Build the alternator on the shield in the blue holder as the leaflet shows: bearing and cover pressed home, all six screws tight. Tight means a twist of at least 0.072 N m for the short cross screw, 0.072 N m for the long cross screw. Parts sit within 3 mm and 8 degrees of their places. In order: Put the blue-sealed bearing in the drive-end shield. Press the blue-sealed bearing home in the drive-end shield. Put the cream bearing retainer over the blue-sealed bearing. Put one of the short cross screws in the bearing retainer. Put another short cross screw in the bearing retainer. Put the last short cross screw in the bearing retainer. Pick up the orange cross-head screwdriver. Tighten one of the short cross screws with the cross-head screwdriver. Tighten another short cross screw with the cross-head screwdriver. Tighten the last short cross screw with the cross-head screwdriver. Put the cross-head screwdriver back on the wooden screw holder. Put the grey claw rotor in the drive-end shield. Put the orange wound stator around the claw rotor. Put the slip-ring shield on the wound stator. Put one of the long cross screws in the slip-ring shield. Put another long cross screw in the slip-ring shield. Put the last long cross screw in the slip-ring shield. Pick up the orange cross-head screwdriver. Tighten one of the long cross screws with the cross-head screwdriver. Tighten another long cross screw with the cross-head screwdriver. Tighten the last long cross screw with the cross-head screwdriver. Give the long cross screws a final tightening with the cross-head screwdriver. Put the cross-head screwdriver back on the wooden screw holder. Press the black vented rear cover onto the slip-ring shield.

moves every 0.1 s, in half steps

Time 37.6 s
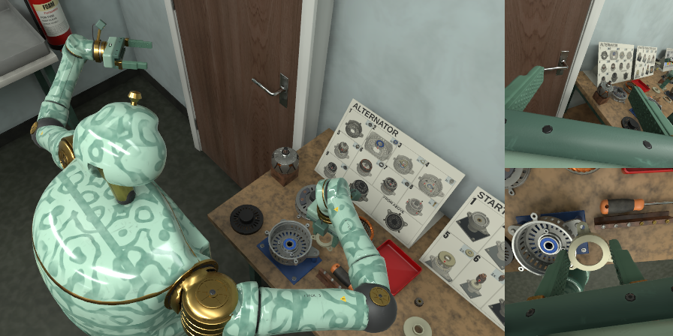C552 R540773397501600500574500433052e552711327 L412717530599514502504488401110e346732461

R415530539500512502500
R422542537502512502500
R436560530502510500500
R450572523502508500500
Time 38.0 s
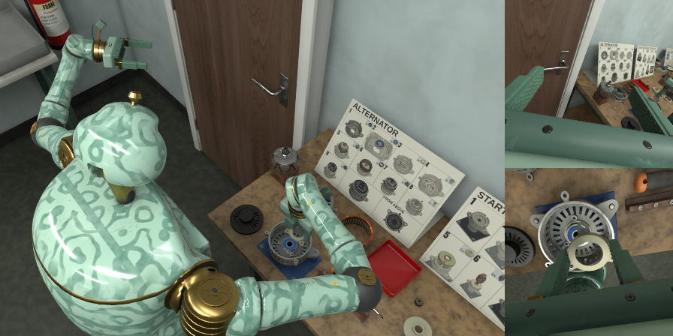C552 R525781404500600499568500427052e548719338 L412717531599514502504488401110e346731461

R469574514502506500500
R486568505
R496552500500502500500
R500536498
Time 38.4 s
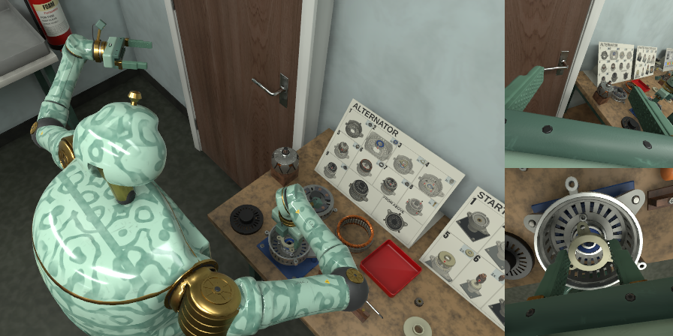C552 R519797407500600499565500424052e544728341 L412717530599514502504488401110e346732461

R500518500
hold
hold
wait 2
R502508500
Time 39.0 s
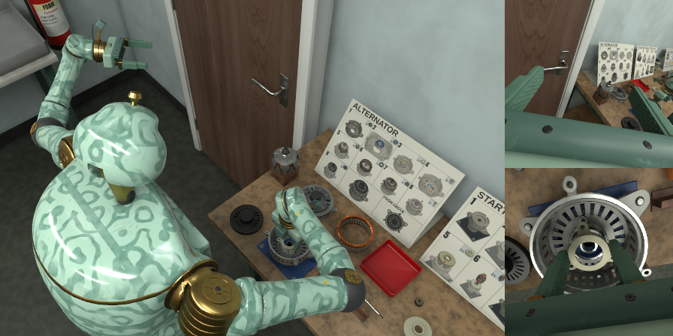C552 R519799407500600500565500424052e543729341 L412717530599514502504488401110e346731461

R502518500500502500500
R502522500
R502518500
R500510500
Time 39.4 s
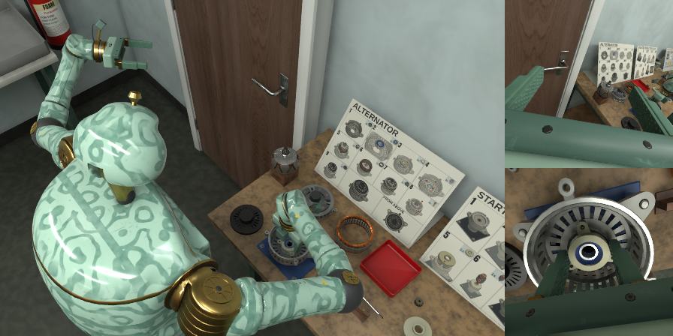C552 R520804407500600499564500423052e542731341 L412717530599514502504488401110e346732461

hold
hold
R500500498502500500515
R500500498500500500511
